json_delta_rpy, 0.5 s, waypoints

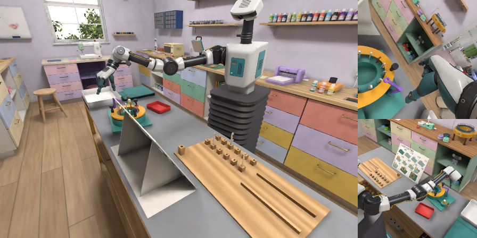R 683 -512 181, 13 -6 -99, 96 26 11, 72, tips 15 -12 123, 16 106 124, 6 44 75, -10 40 67, -21 39 59. Base. Camera 1114 456 504, -66 -60 -46, -68 74 1

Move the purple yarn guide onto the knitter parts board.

{"arm": {"position": {"x": -30.9, "y": -15.6, "z": -1.9}, "rotation": {"roll": 3.6, "pitch": 7.5, "yaw": -5.9}, "grip": 0.74, "thumb": {"thumb_x": -0.2, "thumb_y": 0.2, "thumb_z": 0.1}, "index": {"index_x": 0.2, "index_y": 0.1, "index_z": 0.4}, "middle": {"middle_x": 0.0, "middle_y": 0.0, "middle_z": -0.1}, "ring": {"ring_x": 0.0, "ring_y": 0.1, "ring_z": -0.8}, "little": {"little_x": -0.5, "little_y": -0.3, "little_z": 0.5}}}
